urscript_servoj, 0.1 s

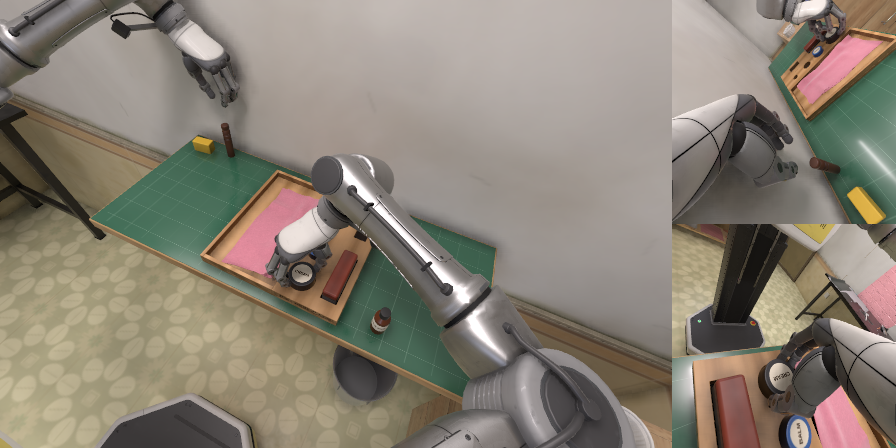R joints 63 59 -57 112 119 -84 -73, 510 -176 44, 1 -1 -100, -71 70 -1, 46, tips 13 18 134, 26 81 135, 7 80 135, -11 47 60. L joints 72 44 -38 74 96 -83 -52, 766 185 177, 19 0 -98, -1 100 0, 26, tips 15 -29 134, 26 -72 136, 7 -72 135, -11 -44 71. Torso joints 680. Base. Camera 252 -315 574, 59 19 -78, 41 -91 9
servoj([1.1007, 1.0316, -0.9874, 1.9504, 2.0730, -1.4595, -1.2712]) # right
rq_move(141) # right
set_thumb([0.013, 0.018, 0.134]) # right
set_index([0.026, 0.081, 0.135]) # right
set_middle([0.007, 0.080, 0.135]) # right
set_ring([-0.011, 0.047, 0.060]) # right
servoj([1.2520, 0.7721, -0.6562, 1.2915, 1.6796, -1.4516, -0.9154]) # left
rq_move(191) # left
set_thumb([0.015, -0.029, 0.134]) # left
set_index([0.026, -0.072, 0.136]) # left
set_middle([0.007, -0.072, 0.135]) # left
set_ring([-0.011, -0.044, 0.071]) # left
set_torso([0.680])
set_base([0.000, 0.000, 0.0000])

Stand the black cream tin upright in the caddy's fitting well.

servoj([1.0963, 1.0299, -0.9891, 1.9494, 2.0678, -1.4570, -1.2738]) # right
rq_move(178) # right
set_thumb([0.014, 0.037, 0.130]) # right
set_index([0.025, 0.071, 0.134]) # right
set_middle([0.007, 0.071, 0.133]) # right
set_ring([-0.011, 0.046, 0.060]) # right
rq_move(190) # left
set_thumb([0.015, -0.030, 0.134]) # left
set_ring([-0.011, -0.043, 0.071]) # left
set_base([0.000, 0.000, -0.0001])
